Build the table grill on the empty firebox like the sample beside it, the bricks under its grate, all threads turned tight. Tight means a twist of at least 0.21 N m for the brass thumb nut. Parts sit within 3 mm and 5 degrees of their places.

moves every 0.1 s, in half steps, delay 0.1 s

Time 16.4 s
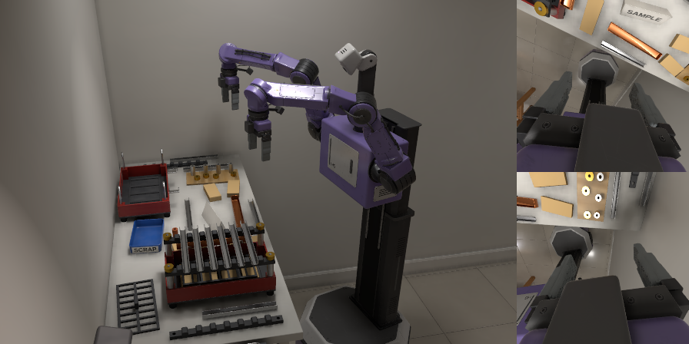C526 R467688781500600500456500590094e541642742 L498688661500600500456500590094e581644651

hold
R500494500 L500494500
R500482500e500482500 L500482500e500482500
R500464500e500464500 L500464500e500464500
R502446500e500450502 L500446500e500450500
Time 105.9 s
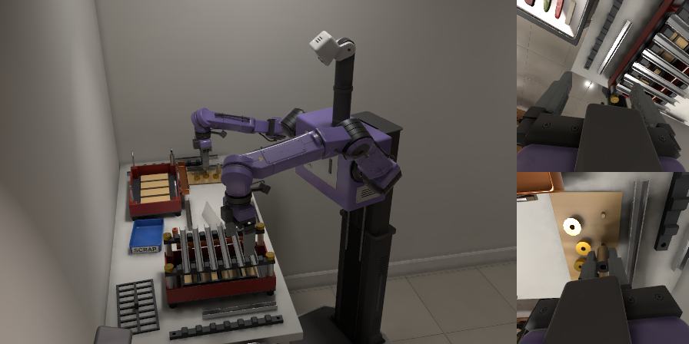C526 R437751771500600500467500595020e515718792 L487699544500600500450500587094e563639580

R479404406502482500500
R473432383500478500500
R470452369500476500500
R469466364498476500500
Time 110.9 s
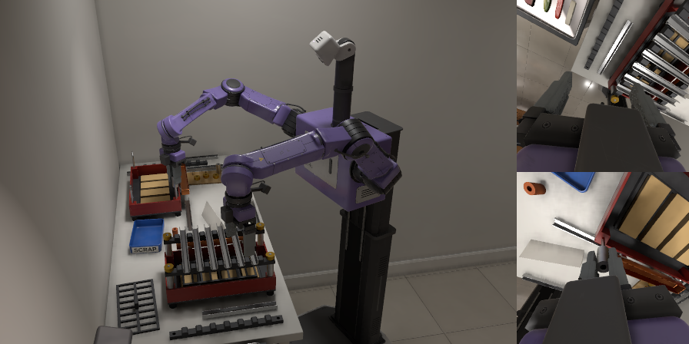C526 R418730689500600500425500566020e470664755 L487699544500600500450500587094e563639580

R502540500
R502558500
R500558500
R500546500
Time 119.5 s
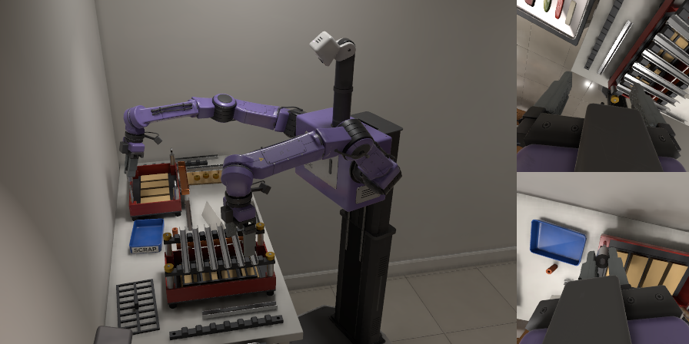C526 R378718681479597486444500583021e463672730 L487699544500600500450500587094e563639580

hold
hold
R502510500
R502522502
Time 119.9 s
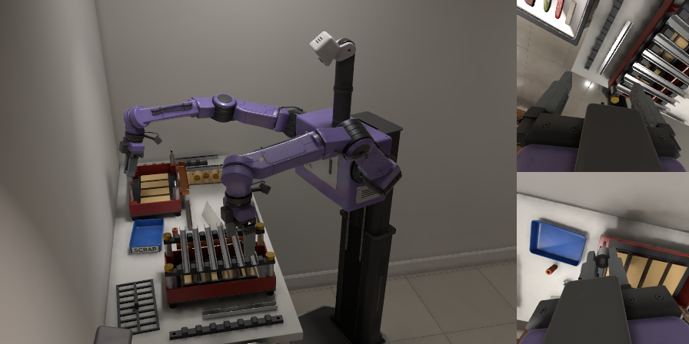C526 R378718681479597486444500583021e463672730 L487699544500600500450500587094e563639580

R502526502
R500522500
R500522500
R500526500e495518503
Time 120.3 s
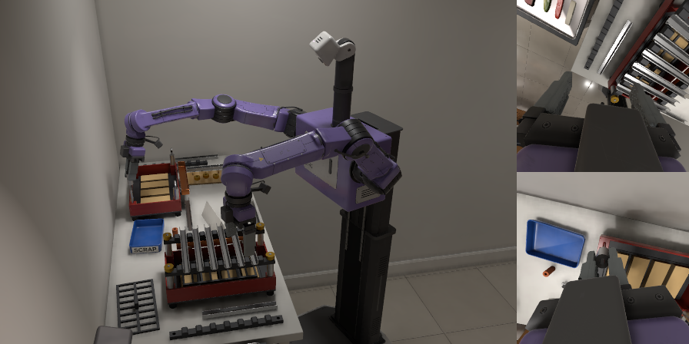C526 R378723681479597486444500583021e463673732 L487699544500600500450500587094e563639580

R502526500
R500522500
R500516502
R500512500
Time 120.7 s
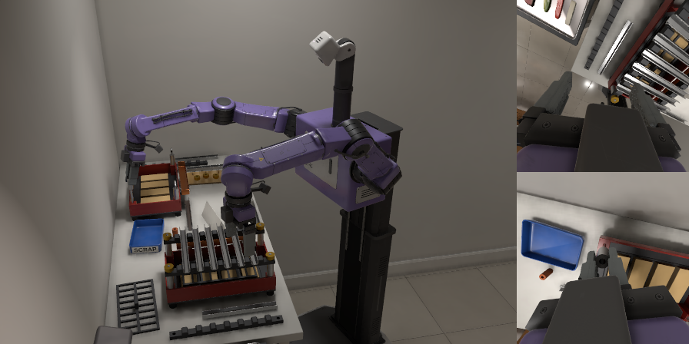C526 R378727681479597486444500583021e462676732 L487699544500600500450500587094e563639580

R502508500
R502508500
hold
hold
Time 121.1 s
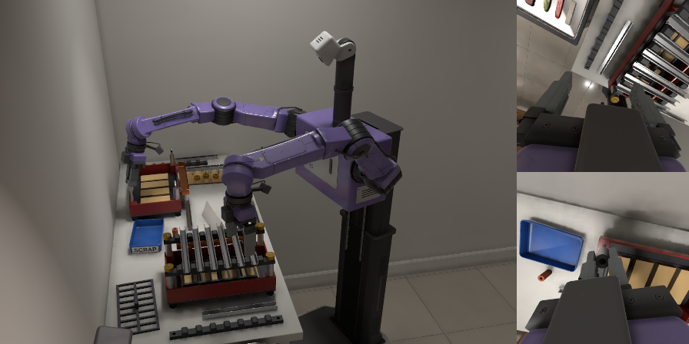C526 R378728681478596485444500583021e462676733 L487699544500600500450500587094e563639580

hold
R500504500
R500502500
R500500498
hold
R499502496
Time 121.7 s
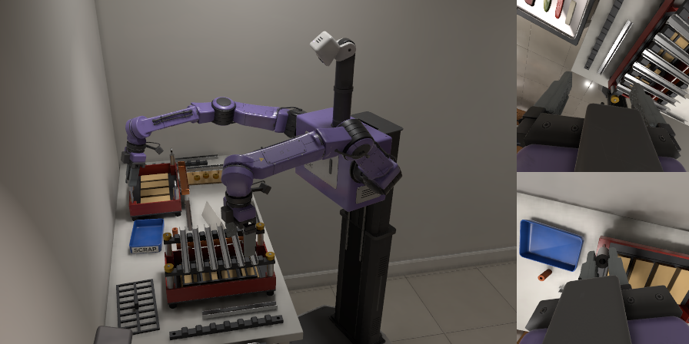C526 R378728681478597485444500583021e462676733 L487699544500600500450500587094e563639580

hold
R502502500
R502504502
hold
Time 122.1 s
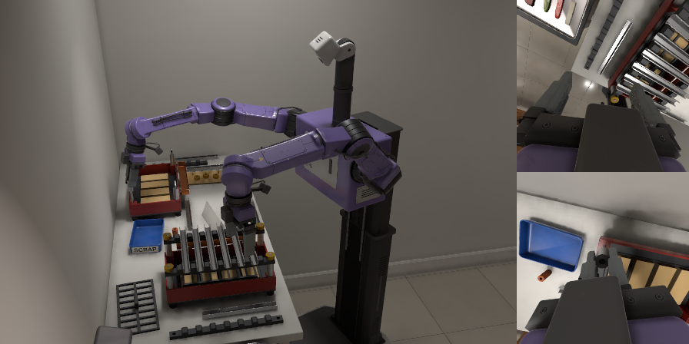C526 R378729681479597486444500583021e462676732 L487699544500600500450500587094e563639580

hold
hold
hold
R500518502
R500540502
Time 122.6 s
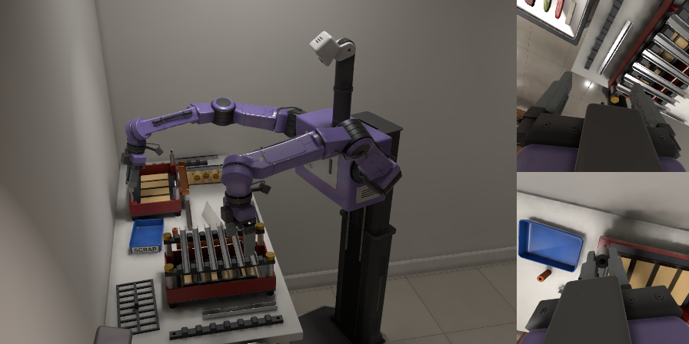C526 R378730681479597486444500583021e462676733 L487699544500600500450500587094e563639580

R500558500
R500558500
R500546500
R502532500
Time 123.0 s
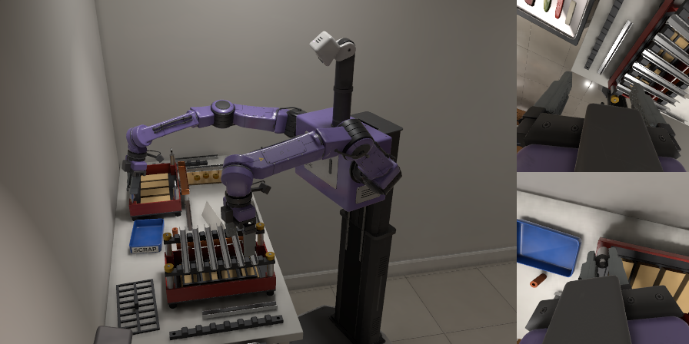C526 R378738681479597486444500583021e462679733 L487699544500600500450500587094e563639580

R502516500
R502506502500500500512
hold
hold
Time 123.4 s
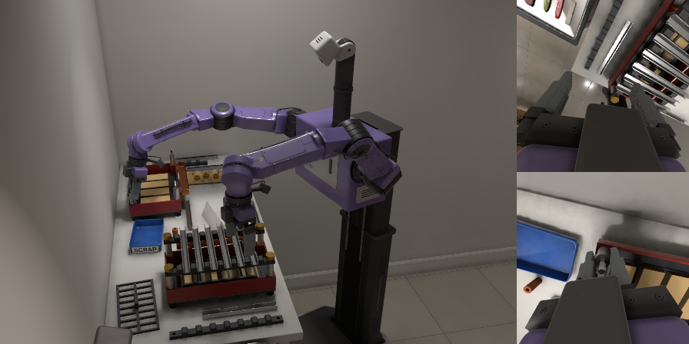C526 R378742681479597486444500583033e462681733 L487699544500600500450500587094e563639580

R500500500
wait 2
R500472500
R500438500
R502396500e504464499
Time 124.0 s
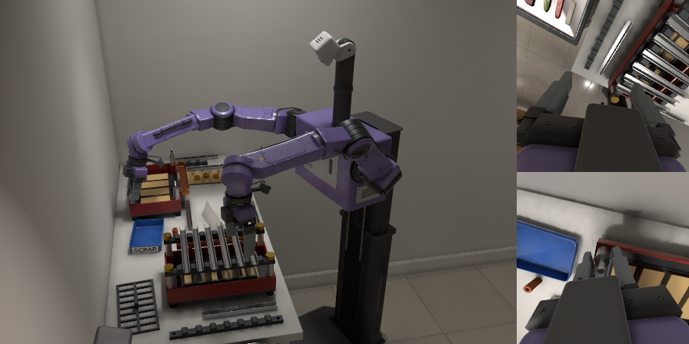C526 R378742681479597486444500583033e462681733 L487699544500600500450500587094e563639580

R507376505500498500500e507458503
R524372523498494500500e513452540
R542388548498488502500e521454581
R567434577498482502500e532474630
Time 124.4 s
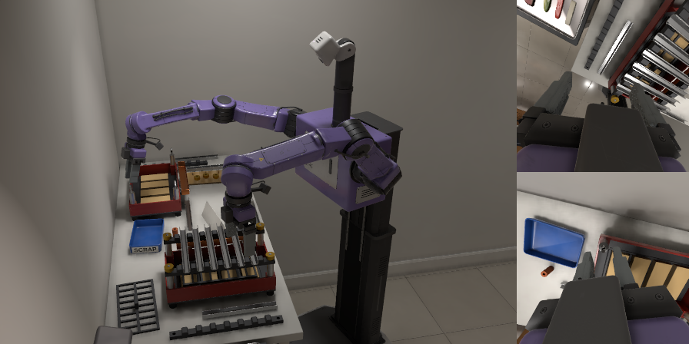C526 R380721682479597485443500582033e463673735 L487699544500600500450500587094e563639580

R583482596497478503500e546504656
R594522606497476503500
R596538605497476503500
R595544603496476501500
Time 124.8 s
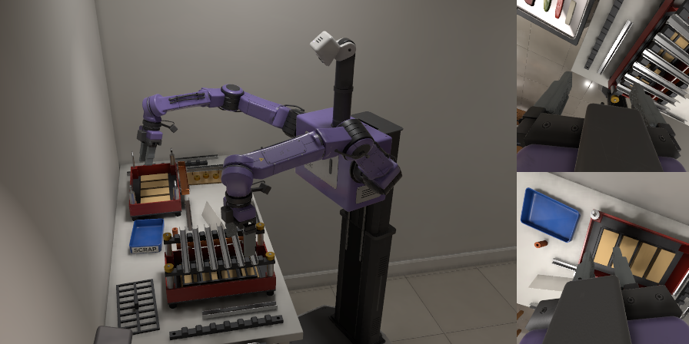C526 R393714698478596481433499575033e471672760 L487699544500600500450500587094e562639580

R597546601496474501503
R597546601496474501500
R597546603496474501500
R595546603496476501500
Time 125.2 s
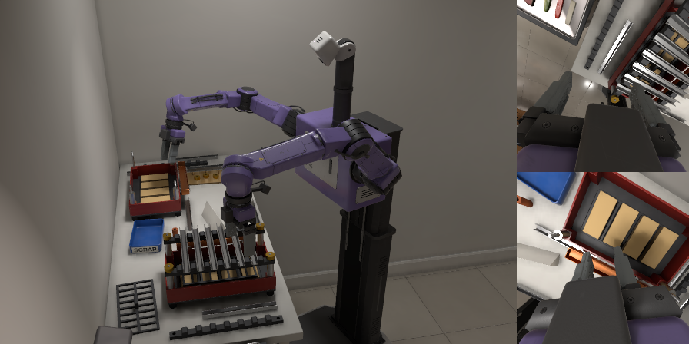C526 R410722716479594475423499563036e486683783 L487699544500600500450500587094e562639580

R595546603496474501500e618576565
R597546601496474501500e622576550
R597546603496474501500e625570537
R597544603496476501500e626570522
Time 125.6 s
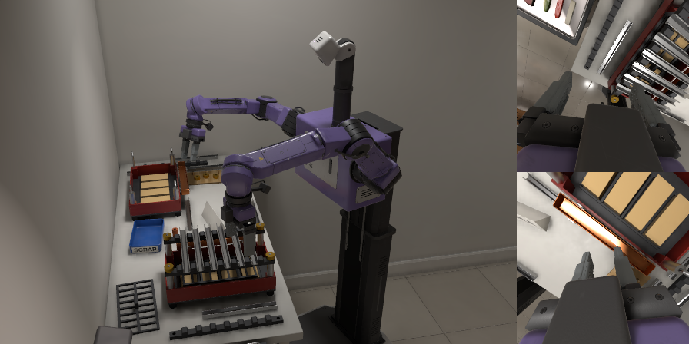C526 R427729735481593469414500551036e507697796 L487699544500600500450500587094e563639580

R597544603496476501500
R597546603496474501500
R597546603496474499500
R595546603496474499500e605540482
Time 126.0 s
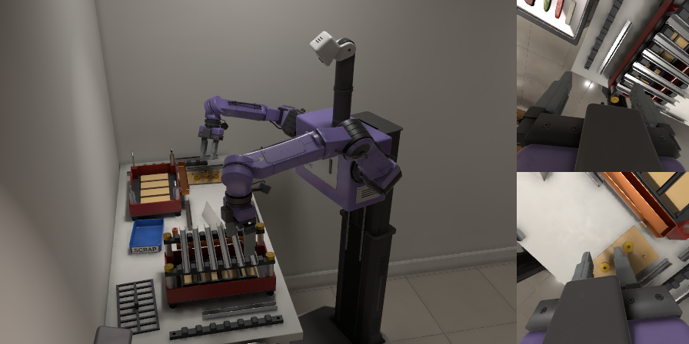C526 R445737754485592464407499537036e530709798 L487699544500600500450500587094e563639580

R592542598496476499500e596534478
R576536581496480501500
R557526561498486500500
R532516534500492498500
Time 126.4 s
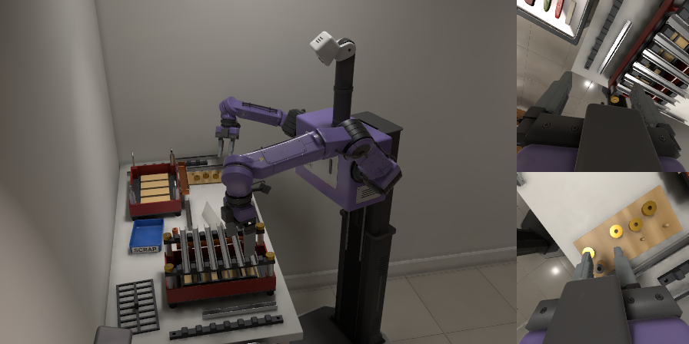C526 R461745771490591459403499523036e548716795 L487699544500600500450500587094e563639580

hold
R503502503
hold
hold
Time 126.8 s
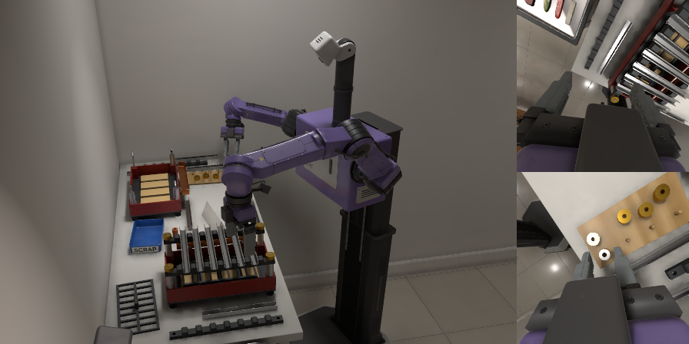C526 R465747775492591458402500519036e551716794 L487699544500600500450500587094e563639580

R500518502
R500536502
R500550500
R500550500
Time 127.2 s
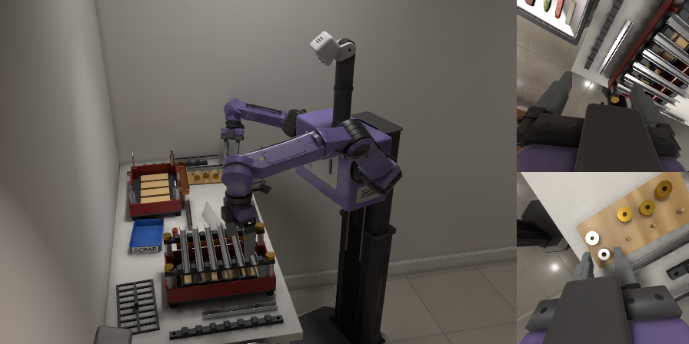C526 R465749776492591459402500519036e551717793 L487699544500600500450500587094e563639580

R500544500e507508494
R500534500e508498498
R502520500e504494501
Re504496501
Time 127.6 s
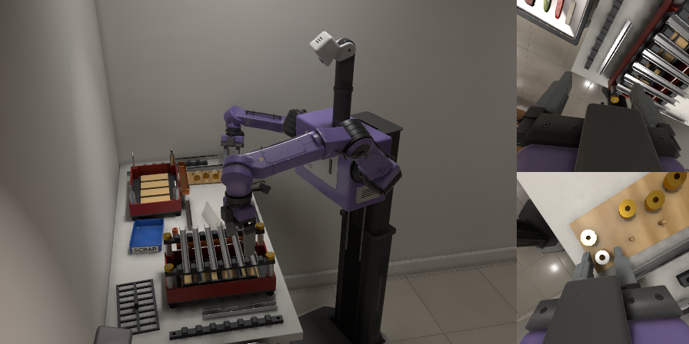C526 R465758776492591459402500519036e552719792 L487699544500600500450500587094e563639580

hold
hold
hold
R500500500500500502480
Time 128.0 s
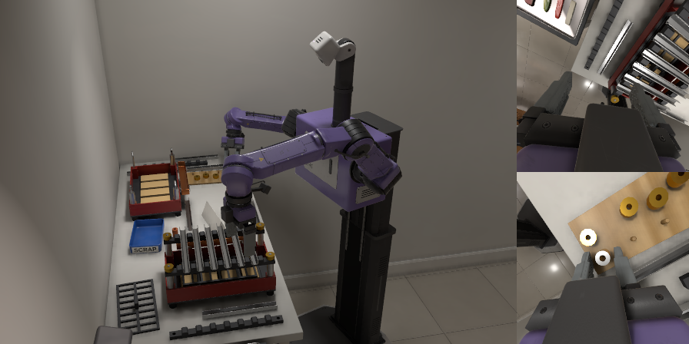C526 R465759775492591459402500519036e553719792 L487699544500600500450500587094e563639580

hold
R500500500500500500500
hold
R500500500500500500495
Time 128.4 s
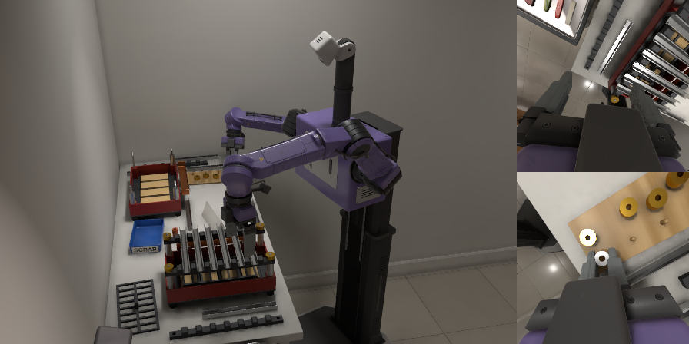C526 R465759776491591459402500519019e553719792 L487699544500600500450500587094e563639580

hold
hold
R500470500e499466515
R500436500e500442525
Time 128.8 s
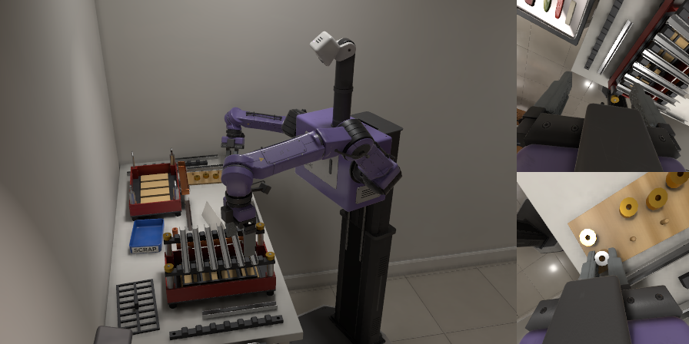C526 R465759775491591459402500519019e553719792 L487699544500600500450500587094e563639580

R500396500e495424530
R498372498e490426527
R485360495500506498500e475426526
R463362490500512498500e454440525
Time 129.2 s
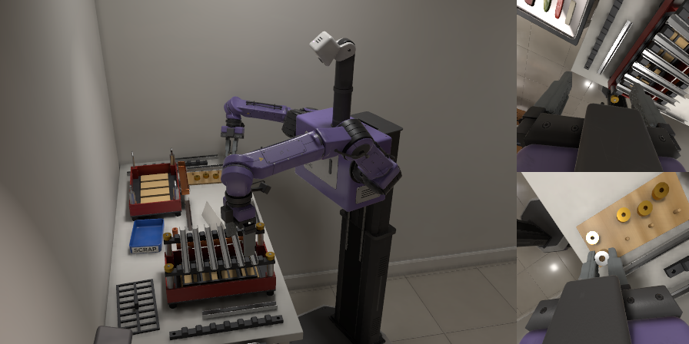C526 R465743776491591459402499520019e553708796 L487699544500600500450500587094e563639580

R427386484498526498500e425456521
R392416477498538500500e407464517
R366452471498548500500
R355478468500552502500
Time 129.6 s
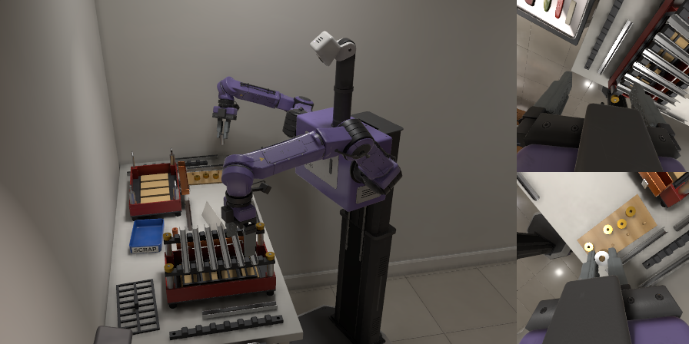C526 R454721773487591460406501533019e541698801 L487699544500600500450500587094e563639580

R351492466500556502500
R351496468500556502500
R350498471500556502500
R350498471501556504500
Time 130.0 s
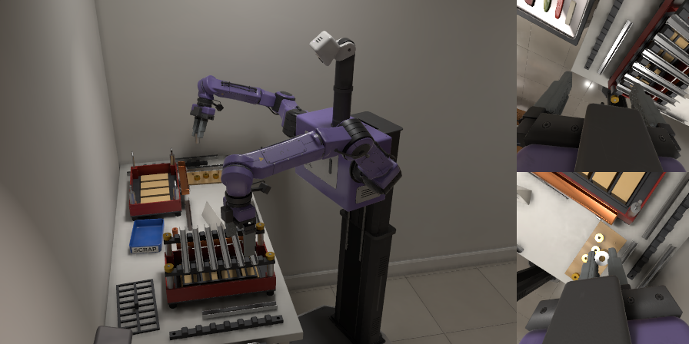C526 R427719767475591467421501562019e521692800 L487699544500600500450500587094e563639580

R350498471501556504500
R352496470501556504500
R352496472500556502500
R352496472502558502500
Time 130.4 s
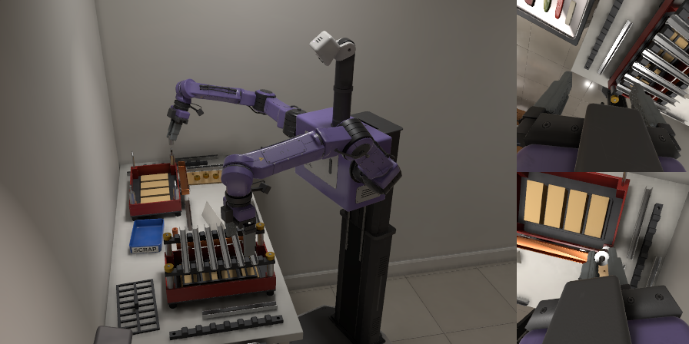C526 R400718762465591477446501584019e500688793 L487699544500600500450500587094e563638580

R354496472502556502500
R360496472503554503500
R386496479503544503500
R417494486503534503500
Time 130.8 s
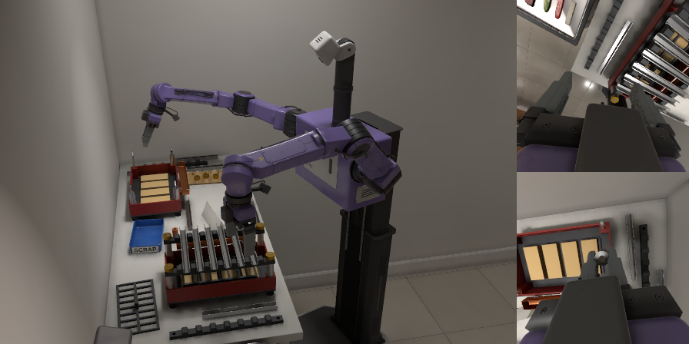C526 R374718757460591490478501597019e478683775 L487699544500600500450500587094e563638580

R456494496
R482494500
R497496505500502502500
hold
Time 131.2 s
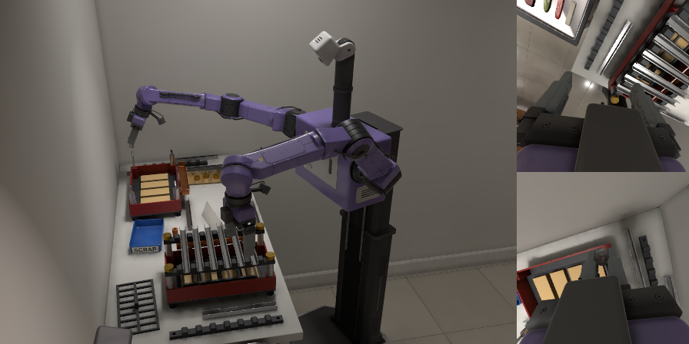C526 R363718754458591497492500600019e469681761 L487699544500600500450500587094e563639580

hold
hold
hold
R502510500
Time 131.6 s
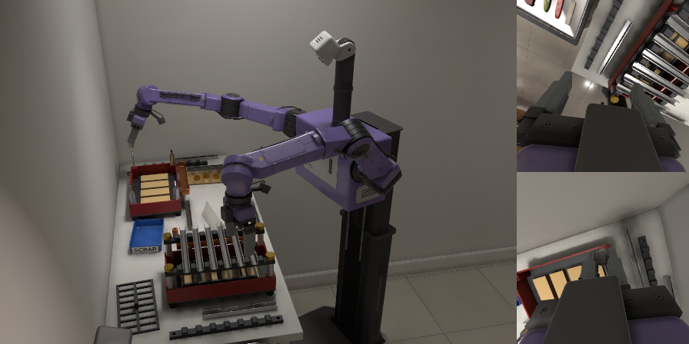C526 R363718755458591497493500600019e469681761 L487699544500600500450500587094e563639580

R502522500
R500528500
R500524500
R500522498
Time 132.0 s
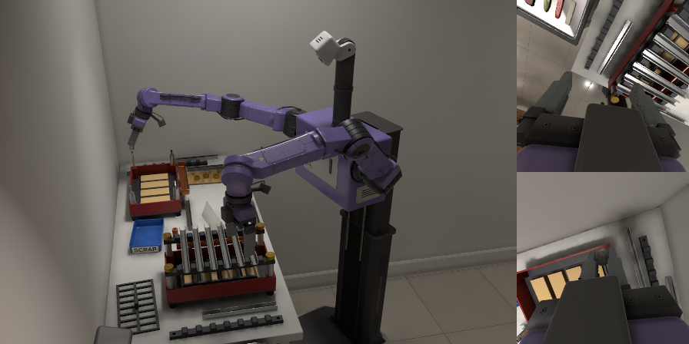C526 R363721755458591497493500600019e469682762 L487699544500600500450500587094e563639580

R502524500
R502524500
R502520500
R500516500
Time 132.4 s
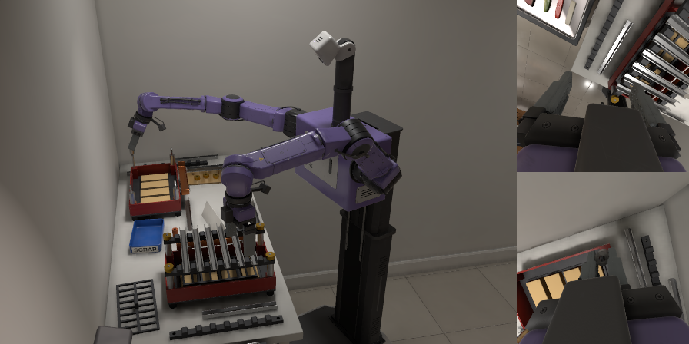C526 R363725755458591497493500600019e470683763 L487699544500600500450500587094e563639580

R500512500
R500510500
R502508500
hold
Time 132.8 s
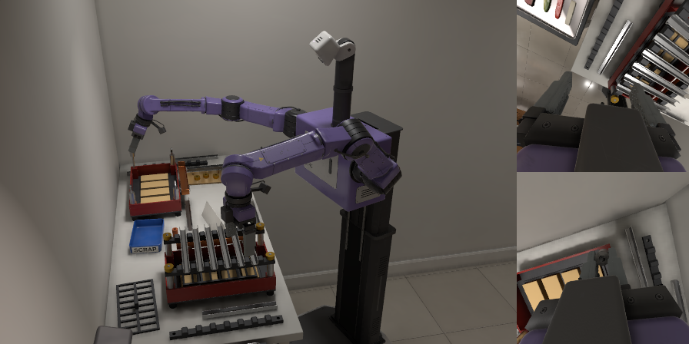C526 R363728755458591497493500600019e470684763 L487699544500600500450500587094e563639580

hold
hold
R500520500e500514502
R500540500
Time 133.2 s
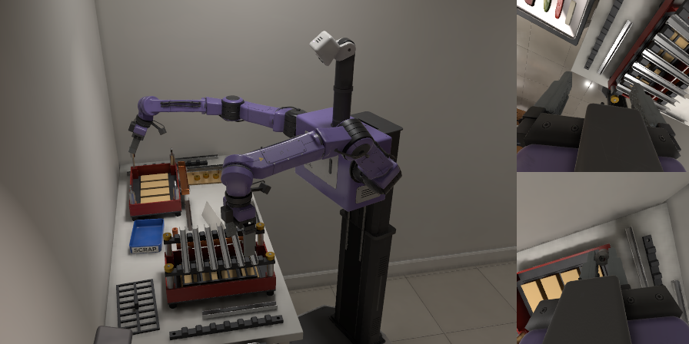C526 R363729755458591497493500600019e470684763 L487699544500600500450500587094e563639580

R500556500
R500556500
R500546500
R502532502
